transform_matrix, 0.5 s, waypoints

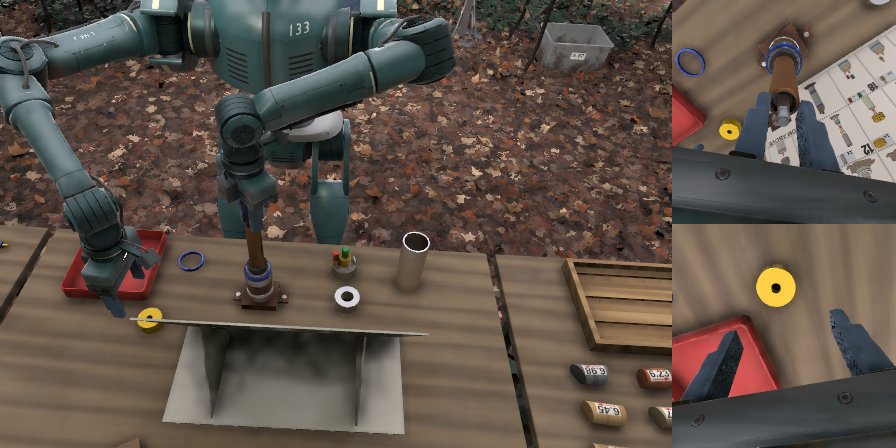R 532 -218 874, 0 1 -100, 100 -8 0, 76. L 451 5 999, -1 0 -100, 74 68 -1, 23. Base. Camera 1048 154 1633, -69 0 -73, -4 100 4
right matrix: 0.084 0.996 0.003 0.532 0.996 -0.084 0.008 -0.218 0.008 0.003 -1.000 0.874; gripper: 0.076
left matrix: -0.675 0.737 -0.008 0.451 0.737 0.675 0.000 0.005 0.005 -0.005 -1.000 0.999; gripper: 0.023
base: 0.000 0.000 0.000

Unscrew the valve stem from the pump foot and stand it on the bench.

right matrix: 0.084 0.996 0.005 0.532 0.996 -0.084 0.008 -0.218 0.008 0.004 -1.000 0.874
left matrix: 0.363 0.932 -0.002 0.451 0.932 -0.363 0.006 0.005 0.005 -0.004 -1.000 0.998
